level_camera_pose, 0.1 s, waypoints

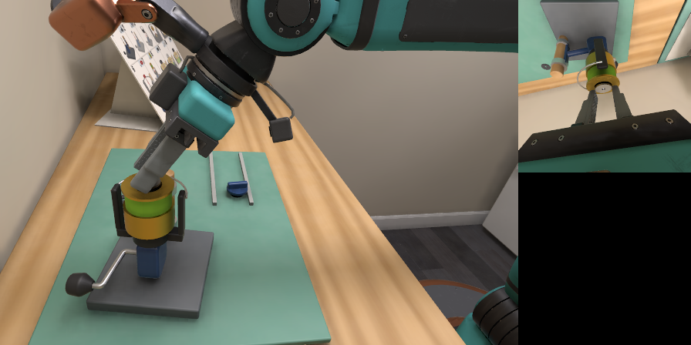R -102 212 330, -56 82 -12, 20 0 -98, 28. Base. Camera 408, 6 52 85, 99 -11 0
R474553332444582488520500402028 B500500500

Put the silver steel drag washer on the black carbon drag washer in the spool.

R474553332444582488520500402036
